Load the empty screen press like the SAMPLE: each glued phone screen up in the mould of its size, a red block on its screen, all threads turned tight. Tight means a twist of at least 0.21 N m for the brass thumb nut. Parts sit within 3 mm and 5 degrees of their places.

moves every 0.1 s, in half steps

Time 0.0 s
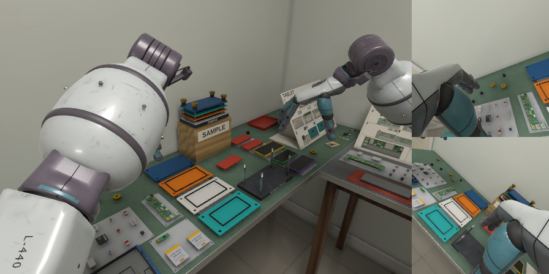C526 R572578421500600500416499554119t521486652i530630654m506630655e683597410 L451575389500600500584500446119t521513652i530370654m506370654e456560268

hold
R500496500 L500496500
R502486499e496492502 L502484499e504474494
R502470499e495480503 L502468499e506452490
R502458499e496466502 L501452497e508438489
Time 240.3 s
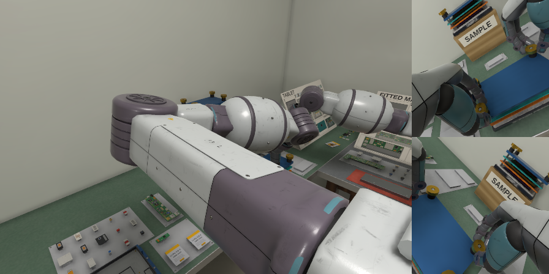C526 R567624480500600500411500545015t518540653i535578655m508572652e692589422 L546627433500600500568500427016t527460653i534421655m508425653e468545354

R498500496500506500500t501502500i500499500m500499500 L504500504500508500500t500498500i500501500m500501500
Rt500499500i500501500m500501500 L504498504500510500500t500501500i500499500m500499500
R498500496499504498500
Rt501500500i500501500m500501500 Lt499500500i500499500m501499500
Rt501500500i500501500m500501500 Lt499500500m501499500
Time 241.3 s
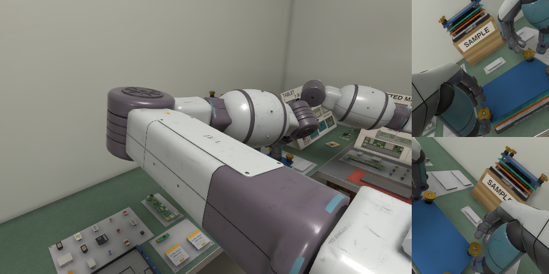C526 R568618479500600500412500548036t521530653i534587655m509587654e693588423 L546620433499600500565500424036t523470653i534414654m509413654e467542353

R551470508500498500500i500498500 L468472476499498498500t499500500
R572478510 L452482466t499500500
R577484510500498500500t500501500 L444486461500498500500t499500500
R574486510e566380471 L443486459500496500500
R565488510498496501500e550346479 L449488461
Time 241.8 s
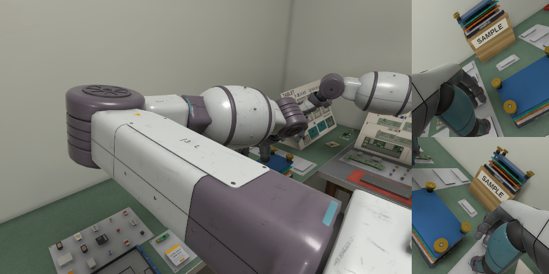C526 R586613482500600501411500546034t521530653i534585655m509585654e708566417 L533616424500600500567500425034t522470653i534415655m509415654e457538342

R556488510e533336481 L457488468500498500500e469484460
R552490510e519352479 L462490474
R547488510500500500500e510382479 L465486480
R540502504 L474502480498498501500
R527502504 L483502488
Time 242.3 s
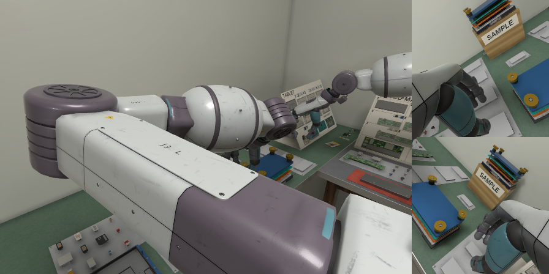C526 R597611483500600501411500545034t521531653i534585655m509585654e713532412 L524614418500600500567500426034t522470653i534415655m509415654e449535333

R513504504 L491504496
R505504502
hold
R500498500
hold
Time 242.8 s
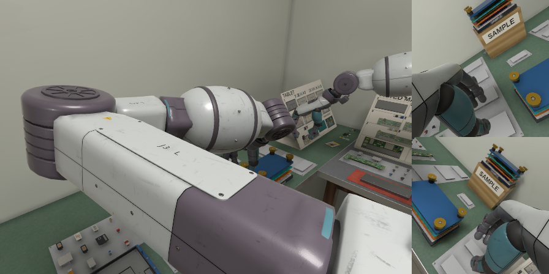C526 R599611484500600500411500545034t521531653i534585655m509585654e713530411 L523614417500600500568500426034t522470653i534415655m509415654e449535332

hold
R497500499 L498500501
hold
R497500499 L497500499
hold
